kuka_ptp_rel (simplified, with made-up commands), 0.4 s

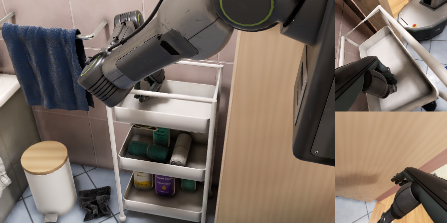R joints -7 41 134 30 -83 26, 448 -407 678, 0 0 -100, 100 0 0, 114, tips 18 -13 147, 25 124 148, 5 125 149, -15 125 145, -33 123 122. L joints 15 45 72 60 -91 -91, 511 605 555, -4 36 -93, -12 93 36, 0, tips 18 -44 149, 28 -61 149, 8 -62 149, -12 -51 66, -26 -49 60. Torso joints 578. Camera -431 242 1254, 76 22 -61, 28 -96 0

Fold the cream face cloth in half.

L: PTP_REL {A1 0.01, A2 -0.05, A3 -0.09, A4 -0.05, A5 0.04, A6 -0.06}
